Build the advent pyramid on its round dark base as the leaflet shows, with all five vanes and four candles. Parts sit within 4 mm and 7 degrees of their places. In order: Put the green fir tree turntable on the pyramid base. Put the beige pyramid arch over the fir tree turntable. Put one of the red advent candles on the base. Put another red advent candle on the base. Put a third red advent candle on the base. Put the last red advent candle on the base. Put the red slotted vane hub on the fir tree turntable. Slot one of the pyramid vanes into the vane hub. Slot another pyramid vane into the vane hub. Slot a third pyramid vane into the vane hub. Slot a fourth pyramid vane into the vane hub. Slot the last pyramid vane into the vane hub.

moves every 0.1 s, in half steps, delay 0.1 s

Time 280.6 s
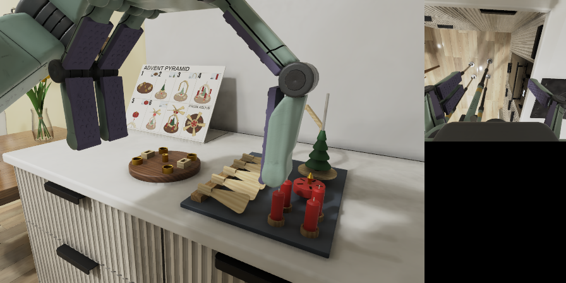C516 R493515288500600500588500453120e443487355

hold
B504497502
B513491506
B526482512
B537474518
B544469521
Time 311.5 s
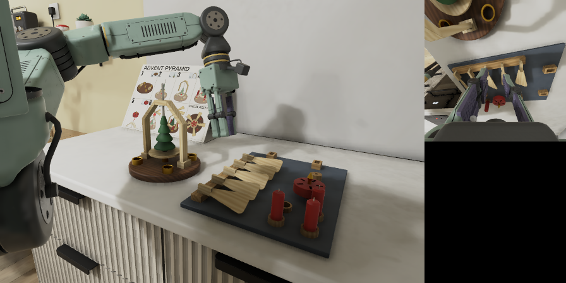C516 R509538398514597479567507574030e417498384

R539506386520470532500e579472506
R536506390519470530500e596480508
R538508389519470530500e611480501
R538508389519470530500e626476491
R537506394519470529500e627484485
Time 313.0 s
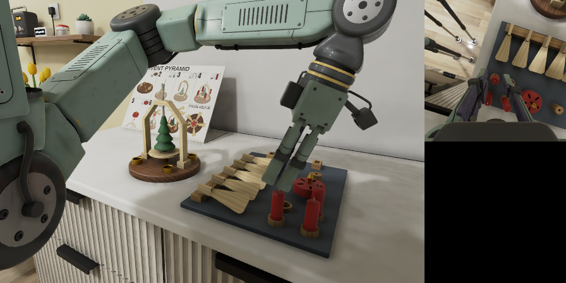C516 R527545345466594507522501598031e466491381

R500544500
R499526498
R500510500
hold
hold
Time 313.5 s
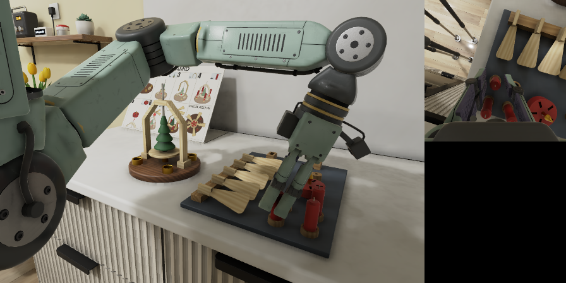C516 R527552345466594507522501598036e467493382

R500500500500500500464
hold
hold
hold
hold
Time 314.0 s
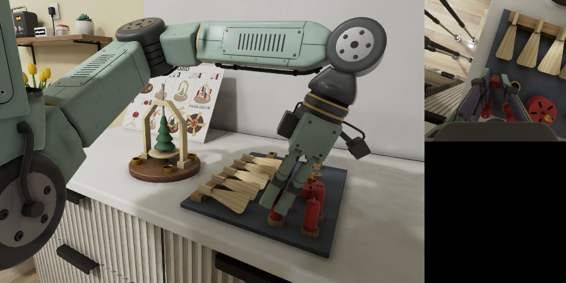C516 R527552345466594507522501598019e467493382

hold
R500498500
R500490500
R500480500
R499464503
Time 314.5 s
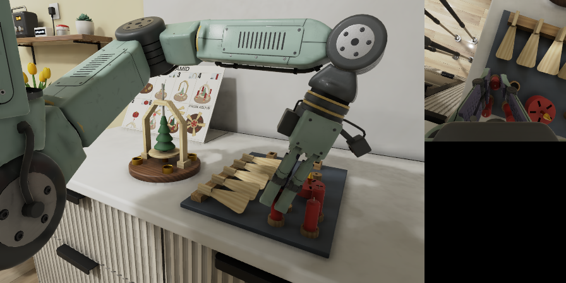C516 R527550345466594507522501598018e467492382

R497452506
R488450523
R477462545
R466480570
R456494589
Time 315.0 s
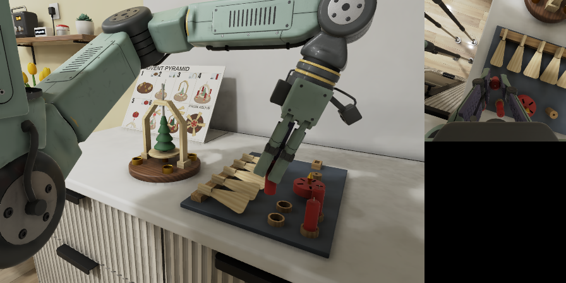C516 R522540355467594507522501598018e458489383

R451502599
R448504603
R449504605
R449504605
R449504605
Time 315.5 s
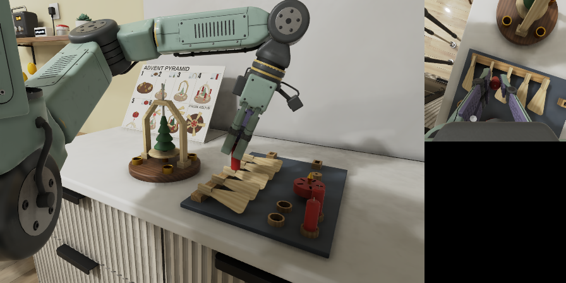C516 R509541382467594506522501598018e440495387

R446504604e445510501
R449504605e452504497
R448506603e460506498
R451508592e463494491
R450510581e466482485
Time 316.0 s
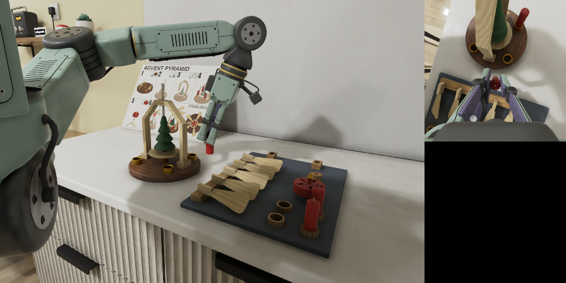C516 R495542408466594506522502598018e428497386

R454510553e467488486
R460514527e468500493
R472514507
R485510497
R493504495
